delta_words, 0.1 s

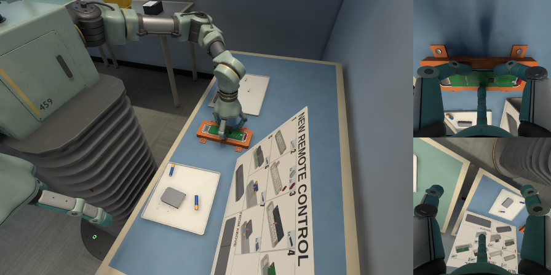R -252 305 106, 0 100 0, 39 0 92, 142, tips 0 -82 147, 71 41 147, -71 41 147. L 41 579 543, -3 100 -6, 98 4 17, 47, tips 0 31 133, 26 -14 133, -29 -18 134. Base. Camera 598, -4 75 66, 100 6 0

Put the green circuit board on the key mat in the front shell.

R right 0 L up 1 open 3t500503502i503497502m500501501 B500500500
